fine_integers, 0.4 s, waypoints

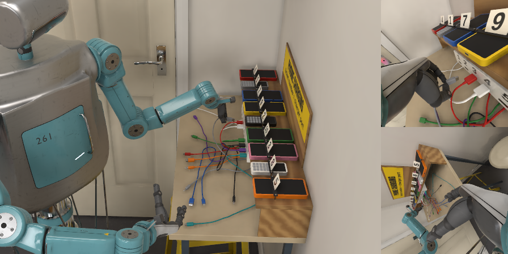R 433 125 201, -59 78 21, 35 48 -80, 96, tips 15 -12 123, 21 106 124, 4 106 125. L 188 693 77, 24 19 -95, 60 -80 0, 0, tips 17 -36 106, 19 -54 109, 6 -45 64. Base. Camera 1093 -535 1072, -55 62 -56, 75 67 0
43295,12491,20053,-11016,-8045,352,9600,1507,-1202,12308,2118,10565,12424,407,10634,12532,18840,69315,7687,-28499,-9579,-4488,0,1714,-3562,10649,1906,-5387,10858,641,-4461,6396,0,0,0

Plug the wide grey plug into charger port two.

43249,12481,20082,-11010,-8050,346,9600,1500,-1198,12309,2123,10560,12426,403,10630,12534,20245,60711,10700,-30675,-2348,-4850,46,1817,-4222,10398,2014,-4743,10414,641,-4474,6333,-9,12,0
